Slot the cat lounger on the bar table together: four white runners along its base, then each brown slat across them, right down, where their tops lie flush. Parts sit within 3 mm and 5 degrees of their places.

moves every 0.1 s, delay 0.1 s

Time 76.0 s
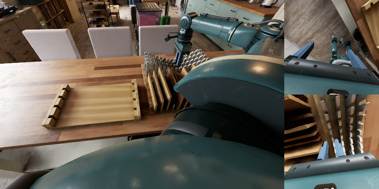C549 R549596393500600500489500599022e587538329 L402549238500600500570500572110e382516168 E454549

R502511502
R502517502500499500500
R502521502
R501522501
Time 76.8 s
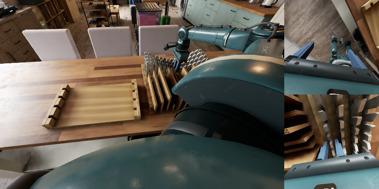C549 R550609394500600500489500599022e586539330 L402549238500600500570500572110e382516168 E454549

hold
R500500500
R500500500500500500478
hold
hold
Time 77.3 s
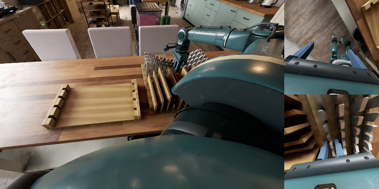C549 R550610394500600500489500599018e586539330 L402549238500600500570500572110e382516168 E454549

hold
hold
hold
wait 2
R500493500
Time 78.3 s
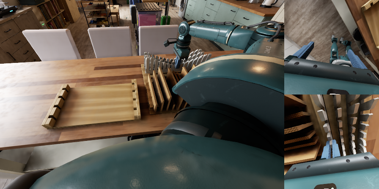C549 R549601394500600500489500599007e587538330 L402548238500600500570500572110e382516168 E454549

R461473488
R451480485
R449483484
R449484483500500501500
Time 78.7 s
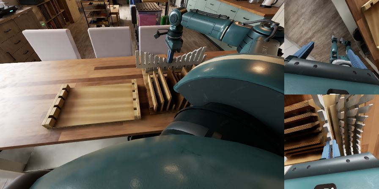C549 R533590389500600500488500599007e584539332 L402549238500600500570500572110e382516168 E454549

R448484483
R448484483
R447486483e469502520
R447488483e465500519
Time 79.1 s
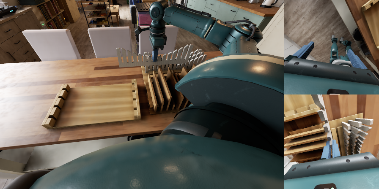C549 R511583382500600501489499599007e574541340 L402549238500600500570500572110e382516168 E454549

R447490483
R447494483
R446496483
R445497483
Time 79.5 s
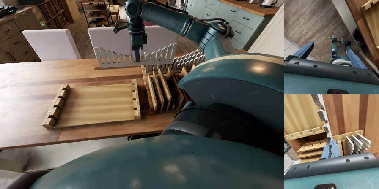C549 R488579374500600500488500599007e558542347 L402549238500600500570500572110e382516168 E454549

R446497482
R446498482e453499506
R447498483500500500500e452496503
R447498483
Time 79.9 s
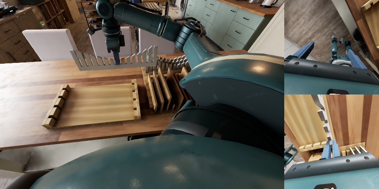C549 R464578367500600500488500599007e538543351 L402549238500600500570500572110e382516168 E454549

R447498483
R449498484
R452498484
R460498487
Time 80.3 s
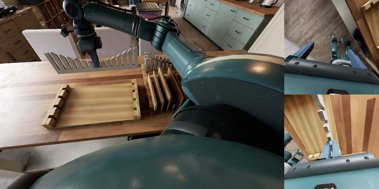C549 R442577360501600500489500599007e516541350 L402548238500600500570500572110e382516168 E454549

R468499490
R481503494
R491506497500500500500
R498505499
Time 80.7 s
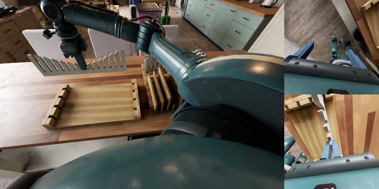C549 R431578356500600500489500599007e503540346 L402548238500600500570500572110e382516168 E454549

R500502500
hold
hold
hold
R503505501500500501500
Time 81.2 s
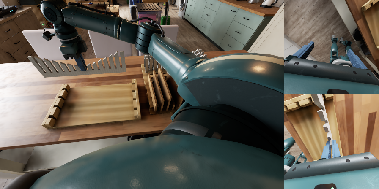C549 R430578356500600500489500599007e502541345 L402548238500600500570500572110e382516168 E454549

R507512501500500502500
R514522503500500503500e522509508
R518529503499500503500e528514508
R516531503499500503500
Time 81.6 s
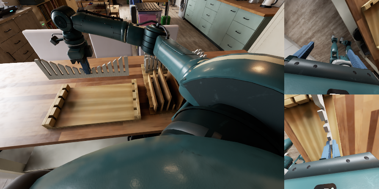C549 R434585357497600501489499599007e507543347 L402548238500600500570500572110e382516168 E454549

R511528502500500503500
R506522501
R503517500
R501513500
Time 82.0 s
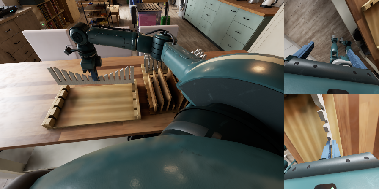C549 R438596358494600500489499599007e516550349 L402549238500600500570500572110e382516168 E454549

R502510500
R503507500
R504505500
R503505501500500499500
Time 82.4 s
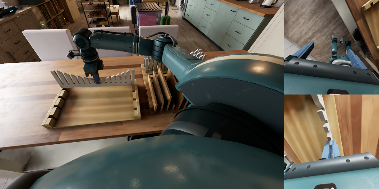C549 R439600358494600500489499599007e517552349 L402549238500600500570500572110e382516168 E454549

R504507501
R503510501500500498500
R503511501500500498500
R503512501500500497500
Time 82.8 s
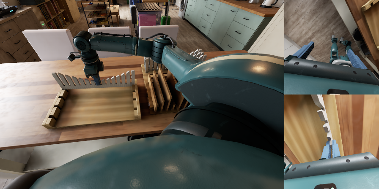C549 R439603358496600500488499599007e516553349 L402549238500600500570500572110e382516168 E454549

R503513500500500497500
R503512500
R503511500500500499500
hold
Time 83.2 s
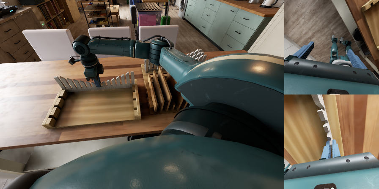C549 R439607358499600501489499599007e514554348 L402549238500600500570500572110e383516168 E454549

R503504500
R504502500499500499500
hold
hold
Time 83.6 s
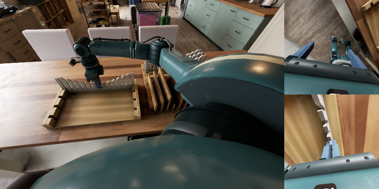C549 R439608358499600501489499599007e514555348 L402549238500600500570500572110e383516168 E454549

R501500500500500500500
hold
hold
R501500500
R500500500
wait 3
R500500500500500500515
hold
